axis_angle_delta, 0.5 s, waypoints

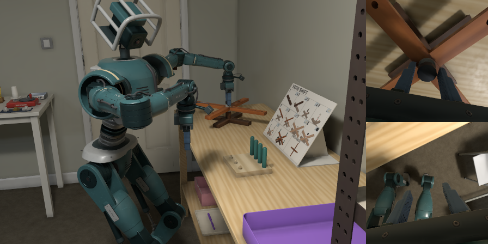R 332 -121 172, 0 1 -100, 33 -95 -1, 58. L 280 696 117, 1 1 -100, 41 -91 0, 42. Base. Camera 781 -1296 659, -35 89 -31, 93 36 -3

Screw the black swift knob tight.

right position: 0.0 0.0 0.0
left position: 0.0 0.0 0.0; rotation: -0.01 0.00 1.00 68.0
